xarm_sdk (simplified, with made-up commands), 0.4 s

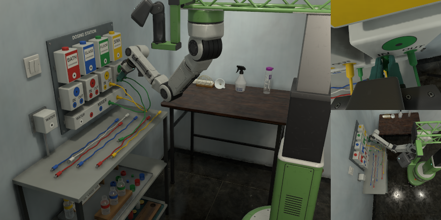R 943 -332 223, 66 -2 -76, -4 -100 -1, 14. Base. Camera -59 1290 842, 37 -84 -40, -92 -40 -2
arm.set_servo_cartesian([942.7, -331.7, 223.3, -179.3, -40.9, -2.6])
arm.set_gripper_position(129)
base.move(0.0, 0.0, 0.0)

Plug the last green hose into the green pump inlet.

arm.set_servo_cartesian([959.3, -331.6, 224.8, -179.9, -44.1, -2.5])
arm.set_gripper_position(0)
base.move(0.3, -0.1, 0.0)
